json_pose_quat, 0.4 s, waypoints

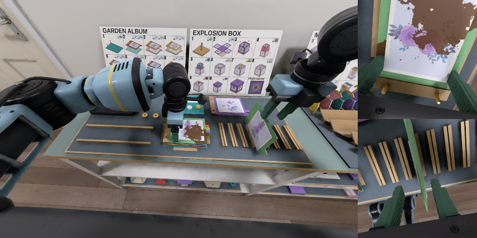R 479 -269 162, 0 0 -100, 0 -100 0, 40. L 495 27 50, 0 0 -100, -100 0 0, 95. Base. Head 3 51. Camera 224 4 440, 63 3 -78, 5 -100 0
{"right": {"position": [0.479, -0.269, 0.162], "rotation": [0.000, -1.000, 0.001, -0.002], "gripper": 0.040}, "left": {"position": [0.495, 0.027, 0.050], "rotation": [0.001, -0.707, 0.707, 0.001], "gripper": 0.095}, "base": [0.000, 0.000, 0.000], "head": [0.051, 0.892]}

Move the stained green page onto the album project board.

{"left": {"position": [0.495, 0.027, 0.080], "gripper": 0.081}}
